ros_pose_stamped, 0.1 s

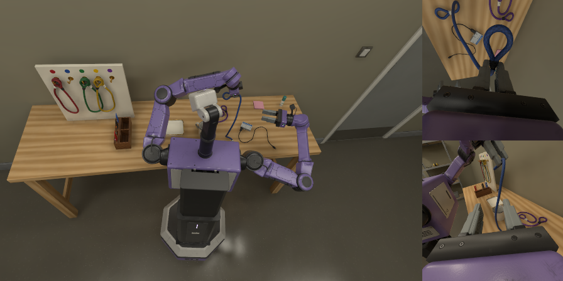R 354 -333 306, 20 98 -6, 98 -20 0, 42. L 433 -157 373, 40 -28 -87, 92 17 36, 16. Base. Camera -536 68 1283, 57 -8 -82, 1 -99 11
right_pose: {position: {x: 0.3539, y: -0.3329, z: 0.3062}, orientation: {x: -0.564, y: -0.459, z: -0.531, w: 0.435}}
right_gripper: {position: 0.0420}
left_pose: {position: {x: 0.4334, y: -0.1566, z: 0.3732}, orientation: {x: 0.645, y: 0.721, z: 0.028, w: 0.251}}
left_gripper: {position: 0.0155}
base: {forward: 0.0000, left: 0.0000, turn_left: 0.000}

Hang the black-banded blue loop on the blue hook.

right_pose: {position: {x: 0.3538, y: -0.3331, z: 0.3062}, orientation: {x: -0.564, y: -0.460, z: -0.531, w: 0.434}}
left_pose: {position: {x: 0.4361, y: -0.1465, z: 0.4625}, orientation: {x: 0.655, y: 0.673, z: 0.050, w: 0.339}}
left_gripper: {position: 0.0000}
